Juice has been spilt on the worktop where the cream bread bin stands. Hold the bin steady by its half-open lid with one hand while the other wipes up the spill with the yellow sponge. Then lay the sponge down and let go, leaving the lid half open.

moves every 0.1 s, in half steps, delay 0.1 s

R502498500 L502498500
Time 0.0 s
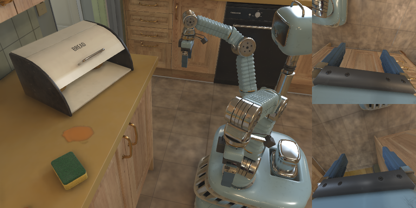C538 R542668553500600500470500405094e613644551 L556662371500600500470500405094e602639425

R502492500 L502492500
R502480500e500482500 L502480500e500482500
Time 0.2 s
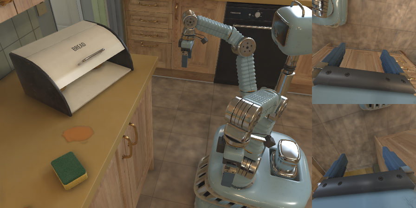C538 R542668553500600500470500405094e613644551 L556662371500600500470500405094e602639425

R502462500e500464500 L502464500e500464500
R502448500e500452500 L502448500e500452500
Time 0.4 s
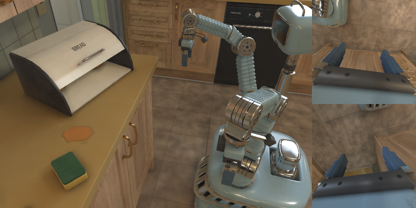C538 R542666553500600500470500405094e613644551 L556659371500600500470500405094e602639425

R502440500e494454498 L502438500e496452494
R500444500e494454500 L500444500e498454496
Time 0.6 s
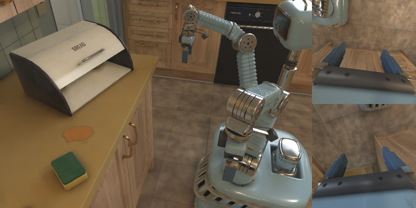C538 R542661553500600500470500405094e613639551 L556654371500600500470500405094e602634425

R502448500e498454500 L500450500e498454498
R502454500e500454500 L502454500e500454502
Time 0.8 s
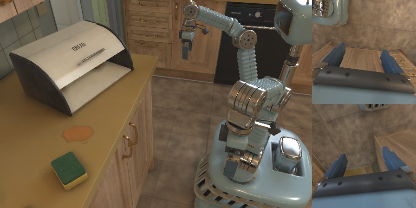C538 R542655553500600500470500405094e612634551 L556649371500600500470500405094e601629424

R502454500e502454500 L504452500e500454502
R502458500e504454502 L502458500e502454502
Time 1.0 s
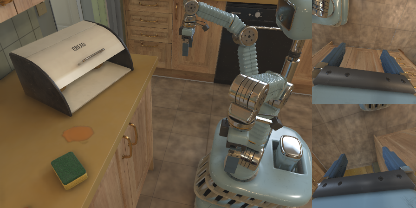C538 R542651553500600500470500405094e613630551 L556644371500600500470500405094e601625424

R502468500e508458503 L502470500e504458506
hold
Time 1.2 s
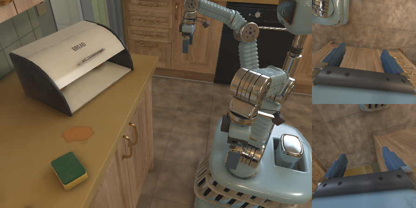C538 R542647553500600500470500405094e613625551 L556640371500600500470500405094e602620425

L502494500
hold
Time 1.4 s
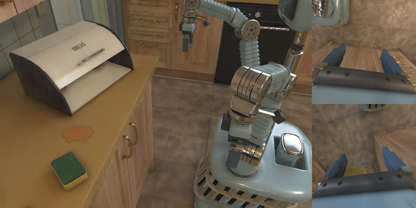C538 R542646553500600500470500405094e614622551 L556640371500600500470500405094e602617425

hold
hold
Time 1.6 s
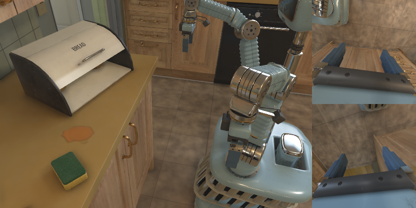C538 R542646553500600500470500405094e613622551 L556639371500600500470500405094e602617425

R489492481495502508500 L488498493500496504500
R475488460491506513493 L471500488499492508500
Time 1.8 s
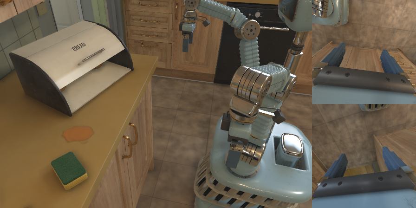C538 R542646553500600500470500405094e613622551 L556639371500600500470500405094e602617425

R457482437486510521500 L455502483497488512500
R444478422484512527491 L445502480497484516500
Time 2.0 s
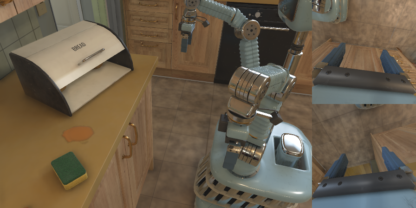C538 R538645548494600496468495406087e613622551 L552640370497600500473499404094e601617424

R436472413482512533500 L436502477497482518500
R434470413480514533495 L430502477497482520500
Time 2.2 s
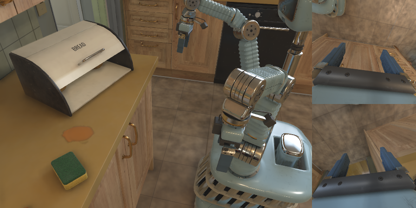C538 R532643540485598491465486407083e612622550 L546640368492600498479496402094e600617422

R430470413477514534500 L425502478497480520500
R430470417477514534496 L423500480496480522500
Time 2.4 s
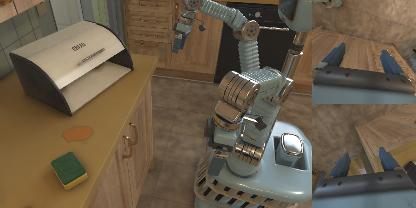C538 R526640532474595486462476410078e611622549 L539641365486599496485494401094e598617420

R432466421479514535500 L421498480496480522500
R432464423480514533495 L421496482496480522500
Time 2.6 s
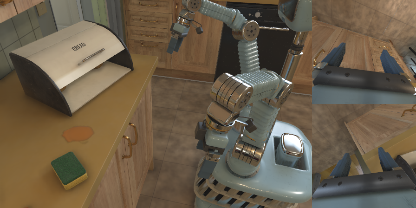C538 R519638524462591480462466414074e611622547 L531641363479598494493492401094e596618418

R431464425480512533500 L419494486496480522500
R431464427479512535496 L419492488494480522500
